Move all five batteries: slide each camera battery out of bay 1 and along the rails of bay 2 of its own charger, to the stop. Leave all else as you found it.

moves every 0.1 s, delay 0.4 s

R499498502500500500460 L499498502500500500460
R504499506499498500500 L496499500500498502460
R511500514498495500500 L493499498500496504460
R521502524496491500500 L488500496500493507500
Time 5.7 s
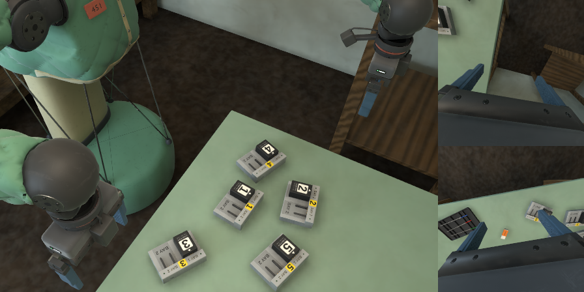C551 R455656324500600500544500590110e331600353 L586661419500600500544500590110e557622541

R530503533495487499500 L483500495499490510460
R535504538495484499500 L480502494499488512460
R536504539495484499500 L479502493499487513460
R537505540495484499500 L478502492500487513469
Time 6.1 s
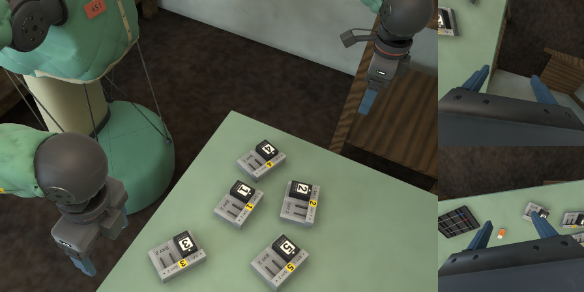C551 R458657328500600498539502592072e332598354 L584661418496600500540501592078e557623541

R537505541494484499500 L478502492500487513500
R536505540494484498500 L478503493499487513500
R537505540495483498500 L478503493499487513500e499515494
R538506541495483499500 L478502493499487513500e500516492
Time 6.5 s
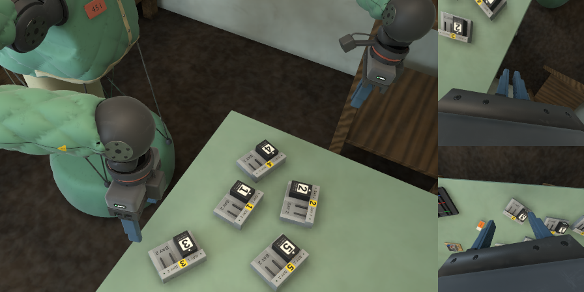C551 R472659343502600491519509598070e343588354 L576662414479598497523508597000e557628538

R538506540495483499500 L478503492499487513500e500519492
R538507540494484499500 L479505492499487513500
R536508539495484498500 L479505493499487513500
R537506540495484498500 L479503493499487513500
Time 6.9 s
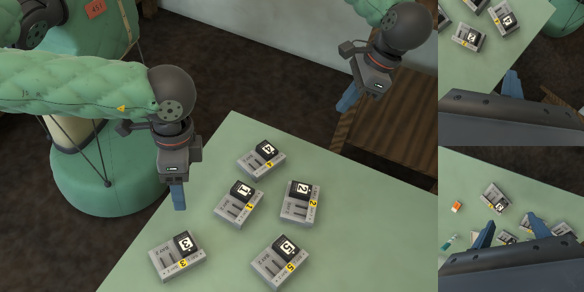C551 R487662359506598484496517599070e359578357 L568664411463593491503511599000e557633537

R537508540495483499500e552500503 L478505493500487513500
R537510540494484499500e552512496 L479507493500487513500
R536512538495484499500e550522491 L479508492499487513500
R536513539495484499500e551527491 L479510492499487513500
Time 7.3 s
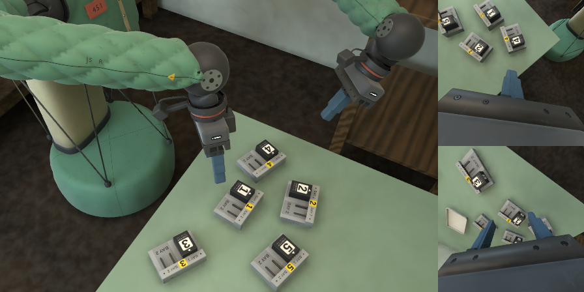C551 R503666375511597478474524593070e377570361 L559666407449584482482510598000e558640538

R536515539495484499500e552524496 L479512493499488513500
R531517533495486498500e548515503 L482514495499489511500
R523517525496490498500e540508506 L486515497499492508500
R512512515498495499500 L492511499499496505500
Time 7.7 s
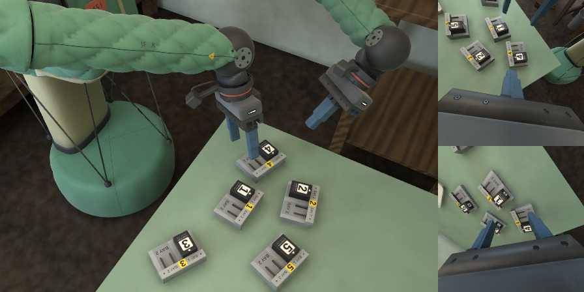C551 R518671391518595474453531583070e396571362 L551669403439574471463506593000e559649541

R505507507 L495507499
hold
R499499500
hold
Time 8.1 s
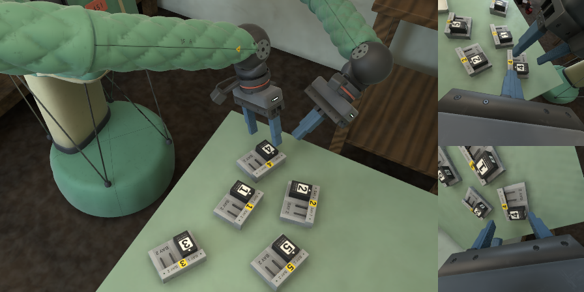C551 R529678403523593471441537571070e413576362 L545676401434565462450500587000e560658545

R500498502500499500500 L500499502
hold
hold
hold
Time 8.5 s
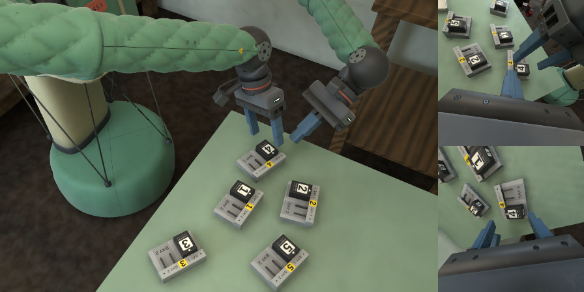C551 R530680403524593471440537571070e416577363 L544677400434564461450500587000e560661545

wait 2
R498497502 L499497502500499500500
L499496502
hold
L499498501
hold
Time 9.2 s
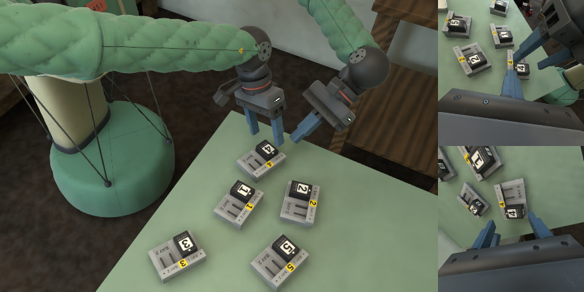C551 R530680404524593472440537570070e416577363 L544677400434564461450500587000e560661545

R500500501 L499500501
R500511500 L498507500
R501523500500501500500 L496516498500501500500
R501528500 L495519497
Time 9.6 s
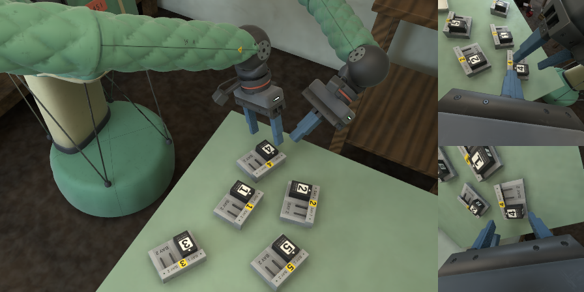C551 R530679404524593472440537571070e415577363 L544677401434564461449500586000e560660546

R500523500 L495516497
R499513501 L496510499e498505494
R499505502 L496505500e498503494
hold
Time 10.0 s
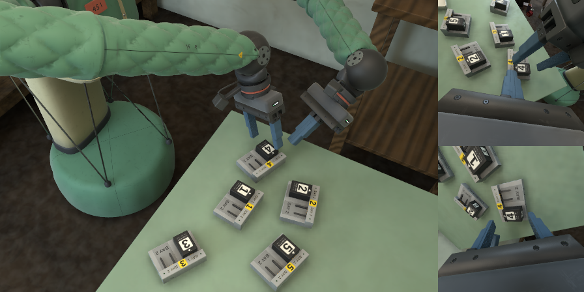C551 R530684404524593472440537571070e418578363 L543680400434564461450500586000e560663545

hold
hold
R500499501499500500470
hold
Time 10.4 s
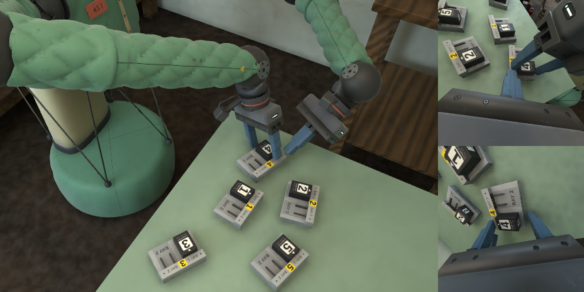C551 R530691403524593472440537571070e420581362 L542686399433564462450500587000e559664544

R499498501
hold
L499499501
hold
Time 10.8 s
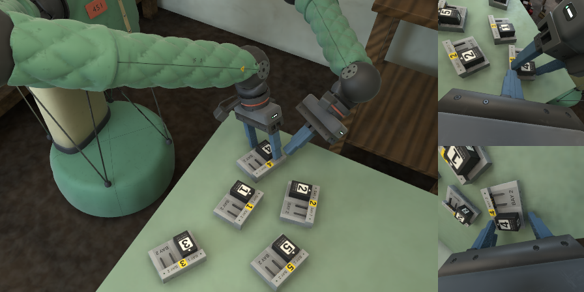C551 R531691403524593471440537571070e421581363 L542686399433564462450500587000e559665544

L496501498
R500499501500500500490 L488504491
L484509488
R499499501 L488513492
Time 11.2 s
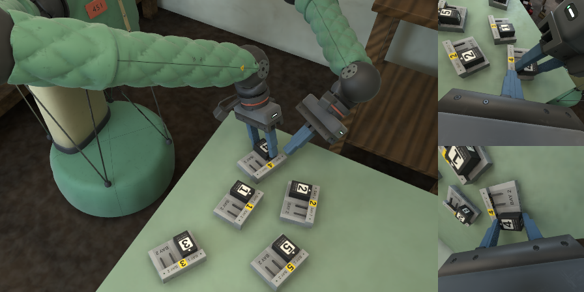C551 R530691403524593471440538571048e421580363 L541686399433564462450500587000e559665544

R497499505 L495513499
R492499511 L499514501
R490498513e502504499 L500514501
R490498510
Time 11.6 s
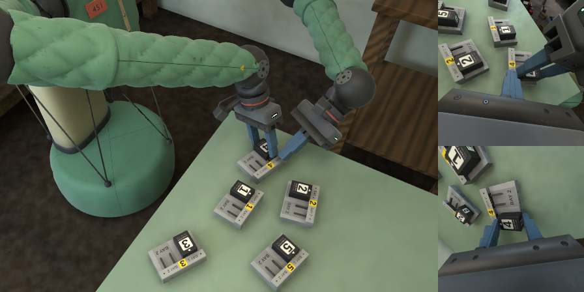C551 R530691403524593471440538571048e421580363 L538688395433564462450500587000e558666541

R487498503
R482497493
R480497486
R482498483 L498514501
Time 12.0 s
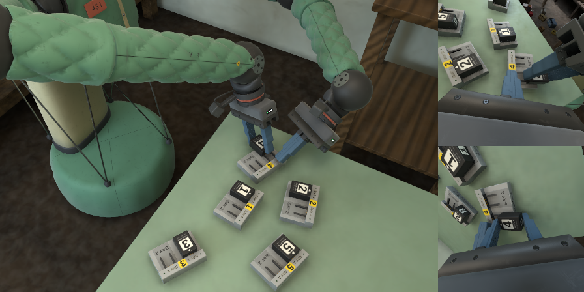C551 R528691407524592471440538571047e421580363 L537688395433563461450501587000e558668541

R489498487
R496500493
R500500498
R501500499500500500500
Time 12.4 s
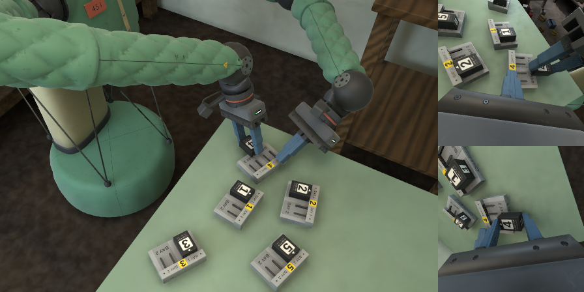C551 R521691404524593471440538571047e414581360 L537688395432562461450501587000e558668541

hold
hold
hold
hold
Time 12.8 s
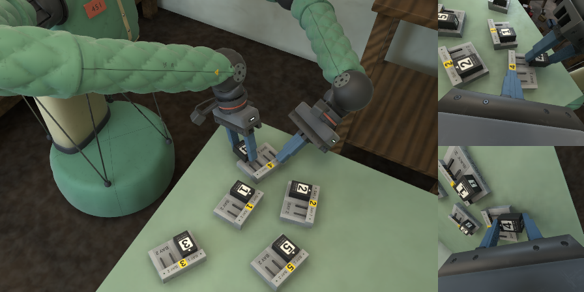C551 R518691401524593471440538571047e410582358 L537688395432562460450501587000e558668541

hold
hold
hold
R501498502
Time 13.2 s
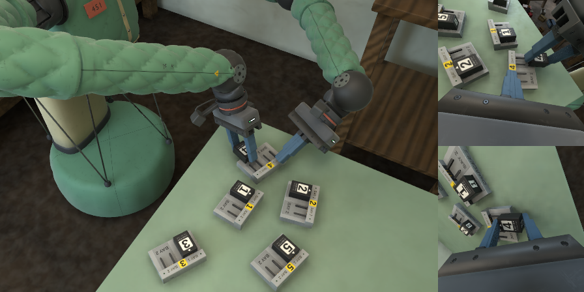C551 R519691400524593471440538571047e409582358 L537688394432562461450501587000e558668540

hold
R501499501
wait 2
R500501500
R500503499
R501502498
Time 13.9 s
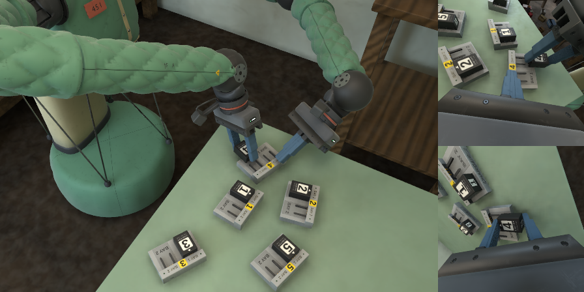C551 R519691400524593471440538571047e410582358 L537688395432562460450501587000e558668541

R503500497
R504500496
R505500495 L499512501
R504499495 L499503501
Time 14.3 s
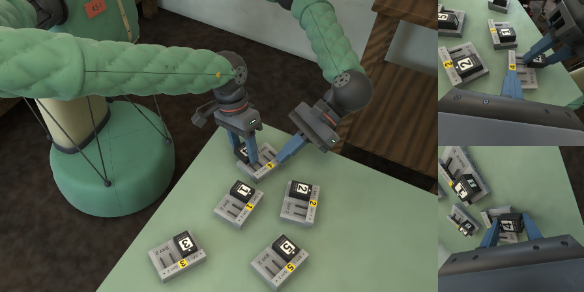C551 R519692400524593471440538571047e410582358 L537688395432562460450501587000e558668541

R504499497 L498494501
L498492501
Re506506498
hold
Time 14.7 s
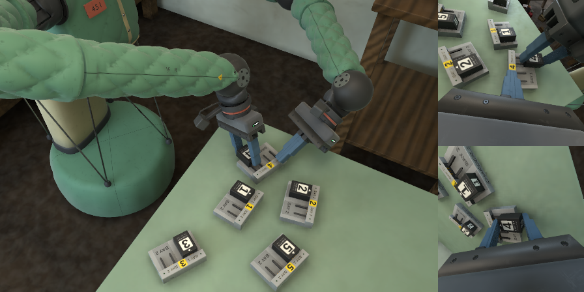C551 R521692398524593471440538571047e410582358 L537688395432562461450500587000e558668541

hold
hold
hold
R499499501 L500499502
